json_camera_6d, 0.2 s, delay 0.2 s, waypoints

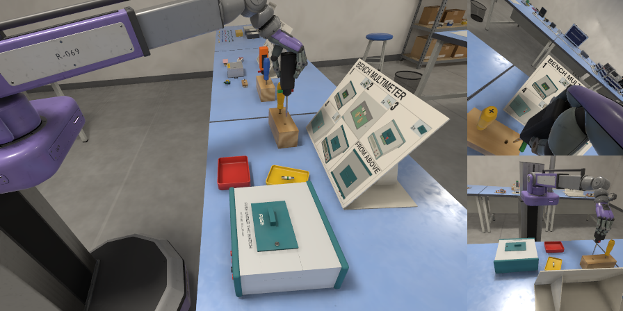R 172 -262 744, 7 79 61, 100 -4 -6, 36, tips 17 22 122, 20 72 123, 4 73 123, -13 67 119, -27 68 108. Camera 517, -7 -79 -61
{"arm": {"position": [0.172, -0.262, 0.744], "rotation": [0.023, -0.609, 0.793, 0.997, -0.042, -0.061], "gripper": 0.036, "thumb": [0.017, 0.022, 0.122], "index": [0.020, 0.072, 0.123], "middle": [0.004, 0.073, 0.123], "ring": [-0.013, 0.067, 0.119], "little": [-0.027, 0.068, 0.108]}}

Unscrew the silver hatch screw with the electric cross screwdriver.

{"arm": {"position": [0.151, -0.214, 0.668], "rotation": [0.015, -0.610, 0.792, 0.997, -0.047, -0.055], "gripper": 0.021, "thumb": [0.019, 0.061, 0.105], "index": [0.020, 0.047, 0.117], "middle": [0.004, 0.061, 0.119], "ring": [-0.012, 0.064, 0.118], "little": [-0.027, 0.068, 0.108]}}
